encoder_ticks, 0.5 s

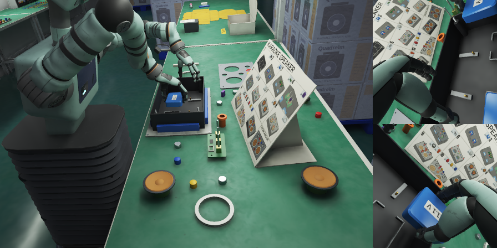R joints 139 34 -112 125 93 -76 149, 430 0 117, 0 -1 -100, 100 -5 0, 56, tips 12 9 105, 17 78 107, 3 76 105. L joints 61 75 -39 128 96 -78 48, 475 180 122, 0 2 -100, -76 65 1, 72, tips 13 3 105, 18 -81 105, 3 -82 106. Torso joints 171. Base. Camera 563 -934 612, -9 83 -54, 99 4 -9
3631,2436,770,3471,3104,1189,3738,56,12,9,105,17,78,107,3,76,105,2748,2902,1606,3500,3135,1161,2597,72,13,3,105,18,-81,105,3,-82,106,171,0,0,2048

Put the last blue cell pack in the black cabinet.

3593,2292,773,3433,3053,1182,3847,40,12,29,102,17,71,108,4,63,104,2749,2901,1605,3499,3135,1160,2598,72,13,2,105,18,-81,105,3,-81,106,171,0,0,2048
